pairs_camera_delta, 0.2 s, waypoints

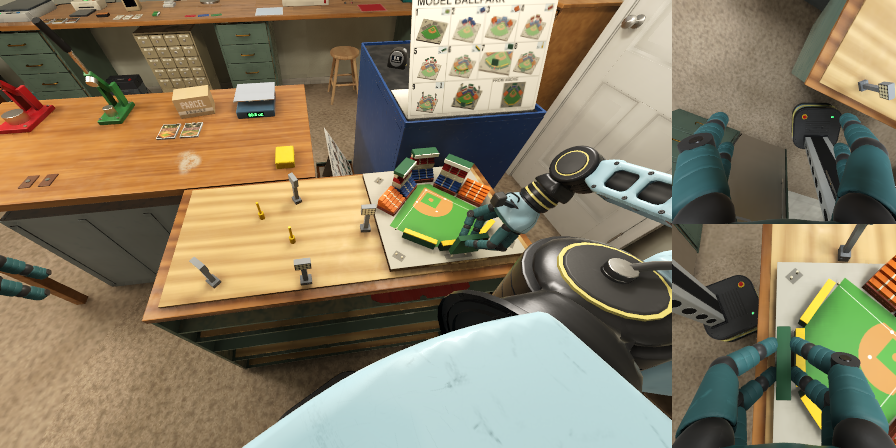R 315 35 577, -49 58 65, -15 -79 59, 8, tips 18 -12 130, 19 12 130, -19 12 130, -19 -12 130. L -481 111 333, 0 61 79, 85 -42 32, 112, tips 19 66 131, 19 -66 131, -19 -66 131, -19 66 131. Base. Head -32 53. Camera 580, 0 -61 -80

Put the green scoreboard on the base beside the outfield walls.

R: position x=-2 y=+0 z=+0 grip=-8 thumb thumb_x=+0 thumb_y=+13 thumb_z=-6 index index_x=+0 index_y=-23 index_z=-13 middle middle_x=+0 middle_y=-22 middle_z=-12 ring ring_x=+0 ring_y=+23 ring_z=-12 | L: position x=+0 y=+0 z=+0 | base forward=+0 left=+0 turn_left=+0.0 | head pan=+0.1 tilt=+0.0
